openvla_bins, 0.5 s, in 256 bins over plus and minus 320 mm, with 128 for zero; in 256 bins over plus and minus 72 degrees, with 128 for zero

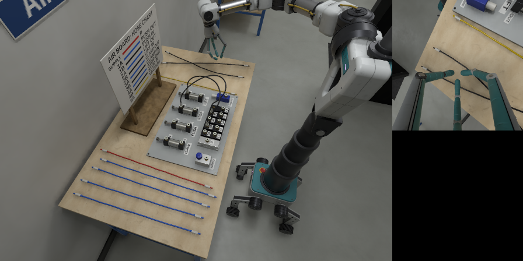R 134 -448 1352, 30 61 74, -91 -4 40, 19, tips 0 -17 199, 14 8 199, -14 8 199. Base. Camera 1841, -1 -56 -83

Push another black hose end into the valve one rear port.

129 140 140 128 130 129 29 128 128 128 128 128 128 128 128 128 128 128 128
